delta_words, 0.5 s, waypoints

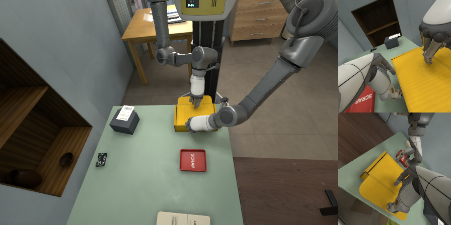R 54 624 542, -20 96 17, -11 15 -98, 36, tips 13 15 134, 16 89 135, 7 47 80, -11 43 71. L 39 654 394, -7 96 27, 100 8 -3, 31, tips 13 -18 134, 16 -84 136, 7 -47 80, -11 -44 71. Base. Camera 715, -11 79 60, 99 14 0

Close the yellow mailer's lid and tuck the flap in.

R left 1 down 10 tipnear 11 tipleft 1 close 3t500501500i500494500m500500500r500500500 L right 0 close 1t500500500i500500500m500500499r500500500 B500500500
